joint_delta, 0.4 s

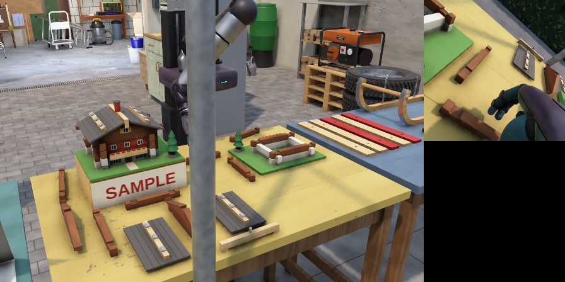R joints -6 64 -45 130 -46 -63 40, 391 -151 44, 0 0 -100, 100 -1 0, 37, tips 15 20 124, 24 72 125, 7 73 125, -10 40 66, -22 39 60. Torso joints 791. Base. Camera 1541 -727 616, -81 44 -38, 48 88 0

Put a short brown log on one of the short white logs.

R508524515489521493489490t500505500i500496500m500495500r500500500l500500500
